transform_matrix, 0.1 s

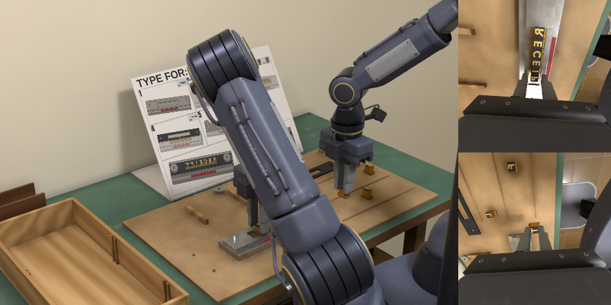R 360 -144 97, 0 0 -100, -100 0 0, 15. L 411 49 52, 0 0 -100, -100 0 0, 26. Base. Camera -537 820 803, 73 -53 -43, -60 -80 -2
right matrix: 0.003 -1.000 -0.002 0.360 -1.000 -0.003 0.001 -0.144 -0.001 0.002 -1.000 0.097; gripper: 0.015
left matrix: 0.001 -1.000 -0.003 0.411 -1.000 -0.001 0.003 0.049 -0.003 0.003 -1.000 0.052; gripper: 0.026
base: 0.000 0.000 0.000

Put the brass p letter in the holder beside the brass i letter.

right matrix: 0.003 -1.000 -0.001 0.360 -1.000 -0.003 0.000 -0.144 0.000 0.001 -1.000 0.097; gripper: 0.008
left matrix: 0.001 -1.000 -0.004 0.412 -1.000 -0.001 0.003 0.050 -0.003 0.004 -1.000 0.068; gripper: 0.038
